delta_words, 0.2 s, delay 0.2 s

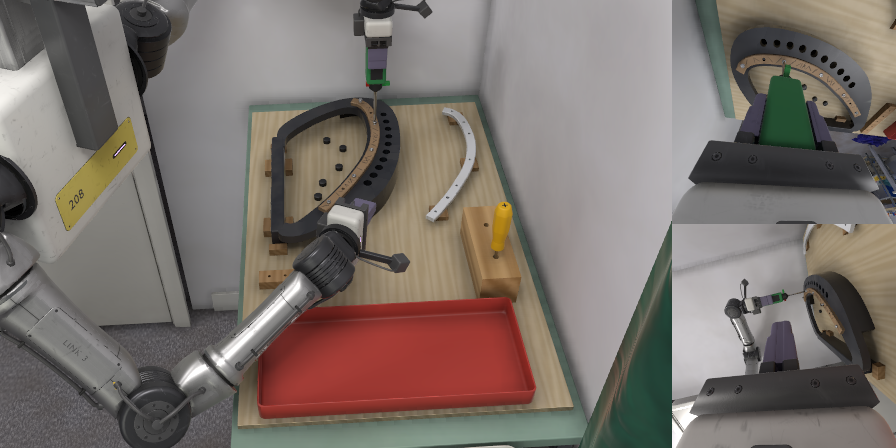R 30 870 946, 38 14 92, -6 99 -13, 0. L 68 838 1381, -1 100 0, 5 0 -100, 42. Base. Camera 1084, -1 69 72, 100 2 0

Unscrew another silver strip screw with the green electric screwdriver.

R left 1 near 1 tipaway 0 open 1 L left 1 down 4 near 1 tipaway 0 close 10 B500500500
